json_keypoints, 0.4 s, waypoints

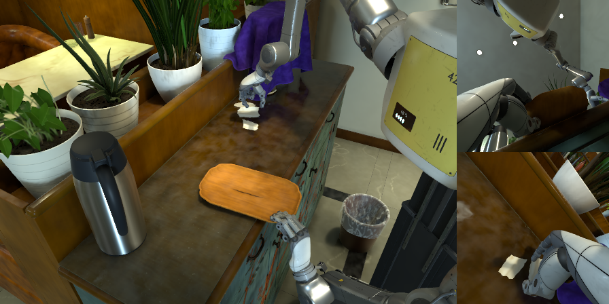R 263 -623 1043, -24 -4 -97, 77 -62 -17, 27, tips 14 21 134, 16 81 136, 7 47 81, -11 43 72. L 364 -138 953, 36 -92 18, 15 -14 -98, 1, tips 17 -40 134, 24 -58 134, 7 -57 135, -11 -66 131. Camera 681 456 1703, -22 -76 -61, -96 29 -2
{"right": {"points": [292.4, -619.0, 1159.7, 245.4, -608.9, 1047.3, 281.3, -637.9, 1039.5], "thumb": [13.7, 20.9, 133.9], "index": [16.4, 80.7, 135.8], "middle": [6.7, 47.1, 80.6], "ring": [-10.8, 43.4, 71.8]}, "left": {"points": [320.9, -28.3, 930.9, 365.4, -139.6, 942.4, 362.3, -136.7, 963.2], "thumb": [16.9, -40.0, 133.6], "index": [24.1, -58.3, 133.6], "middle": [7.4, -56.7, 135.0], "ring": [-11.1, -65.9, 130.6]}}

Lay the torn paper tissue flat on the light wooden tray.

{"right": {"points": [292.2, -618.5, 1159.4, 245.3, -608.4, 1047.0, 281.2, -637.4, 1039.1], "thumb": [13.4, 21.1, 133.9], "index": [16.3, 80.8, 135.8], "middle": [6.7, 47.0, 81.0], "ring": [-11.0, 43.4, 72.1]}, "left": {"points": [324.7, -29.0, 961.9, 369.1, -140.2, 974.8, 366.2, -137.3, 994.4], "thumb": [21.6, -79.9, 111.0], "index": [20.8, -39.3, 125.5], "middle": [5.8, -44.0, 127.6], "ring": [-11.1, -60.4, 129.4]}}
